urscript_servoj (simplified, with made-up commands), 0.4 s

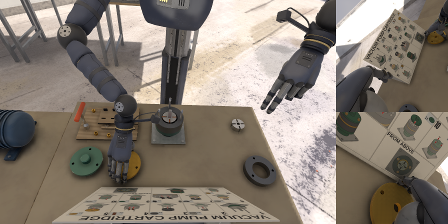R joints 57 17 -91 73 26 -55 71, 590 -31 853, -3 -1 -100, 99 12 -3, 96, tips 15 -1 125, 22 117 117, 4 118 118, -13 114 118, -28 108 100. L joints 20 107 -29 125 97 -37 3, 422 370 1150, 0 0 -100, -91 42 0, 96, tips 15 12 123, 24 -105 124, 6 -106 126, -10 -40 66, -21 -39 60. Torso joints 837. Base. Camera 864 145 1490, -65 -11 -75, -23 97 6
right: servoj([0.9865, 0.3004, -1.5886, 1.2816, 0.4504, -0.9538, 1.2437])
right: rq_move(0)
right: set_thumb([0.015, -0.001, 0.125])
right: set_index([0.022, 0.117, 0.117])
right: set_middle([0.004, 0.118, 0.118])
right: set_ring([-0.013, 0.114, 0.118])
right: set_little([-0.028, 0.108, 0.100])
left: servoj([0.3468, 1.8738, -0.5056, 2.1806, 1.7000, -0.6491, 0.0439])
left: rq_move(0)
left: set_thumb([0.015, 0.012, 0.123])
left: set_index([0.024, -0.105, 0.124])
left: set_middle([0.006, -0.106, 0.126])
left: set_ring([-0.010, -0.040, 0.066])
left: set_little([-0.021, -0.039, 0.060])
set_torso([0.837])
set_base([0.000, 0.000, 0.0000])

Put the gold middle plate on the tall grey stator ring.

right: servoj([0.9912, 0.3045, -1.5856, 1.2930, 0.4551, -0.9621, 1.2414])
right: rq_move(19)
right: set_thumb([0.013, 0.039, 0.124])
right: set_index([0.020, 0.096, 0.124])
right: set_middle([0.006, 0.105, 0.121])
right: set_ring([-0.011, 0.106, 0.121])
right: set_little([-0.028, 0.111, 0.098])
left: servoj([0.3498, 1.8780, -0.5110, 2.1832, 1.7017, -0.6444, 0.0430])
left: set_thumb([0.015, 0.013, 0.123])
left: set_index([0.023, -0.105, 0.125])
set_base([0.000, 0.000, -0.0001])
